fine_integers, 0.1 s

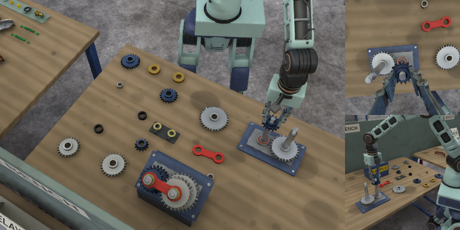R 520 156 178, 0 0 -100, -28 -96 0, 34. Base. Camera 1111 -132 1131, -52 -3 -85, -6 100 0
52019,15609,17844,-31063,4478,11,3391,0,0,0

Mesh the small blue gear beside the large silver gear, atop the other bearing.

52019,15609,14044,-31077,4470,11,2220,-3,6,-1
